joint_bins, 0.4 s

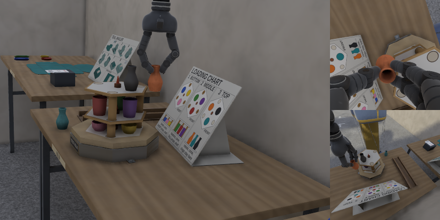R joints 115 50 -121 110 -74 11 -4, 719 -345 308, 0 0 -100, -88 47 0, 15, tips 0 -19 176, 15 19 178, -15 20 178. Torso joints 765. Base. Camera 151 -1544 507, 44 86 -25, 90 -44 7

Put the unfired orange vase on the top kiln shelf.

140 101 128 133 134 143 159 1 128 128 128 128 128 128 128 128 128 128 128 128 128
